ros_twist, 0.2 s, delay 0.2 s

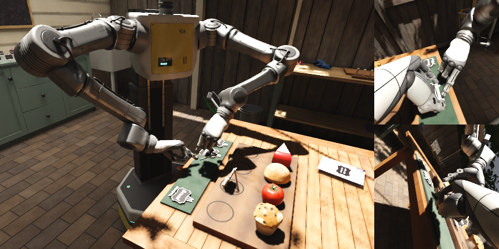R 480 -152 760, 45 33 -83, 2 93 37, 0, tips 27 85 103, 30 114 134, 5 43 70, -11 40 64. L 477 -83 821, -30 -21 -93, -60 80 1, 29, tips 13 -16 134, 16 -74 135, 7 -48 67, -11 -47 60. Base. Camera 1065 -548 1286, -74 51 -44, 55 84 4

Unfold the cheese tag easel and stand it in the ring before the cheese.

right_twist: {linear: {x: -0.066, y: 0.051, z: 0.032}, angular: {x: 0.00, y: 0.00, z: 0.00}}
right_gripper: {position: 0.000}
right_thumb: {thumb_x: 0.000, thumb_y: 0.000, thumb_z: 0.000}
right_index: {index_x: 0.000, index_y: 0.000, index_z: 0.000}
right_middle: {middle_x: 0.000, middle_y: 0.000, middle_z: 0.000}
right_ring: {ring_x: 0.000, ring_y: 0.000, ring_z: 0.000}
left_twist: {linear: {x: 0.024, y: 0.131, z: 0.005}, angular: {x: 0.34, y: -0.59, z: -0.04}}
left_gripper: {position: 0.014}
left_thumb: {thumb_x: 0.000, thumb_y: 0.000, thumb_z: 0.000}
left_index: {index_x: 0.000, index_y: 0.000, index_z: 0.000}
left_middle: {middle_x: 0.000, middle_y: 0.000, middle_z: 0.000}
left_ring: {ring_x: 0.000, ring_y: 0.000, ring_z: 0.000}
cmd_vel: {linear: {x: 0.000, y: 0.000}, angular: {z: 0.00}}
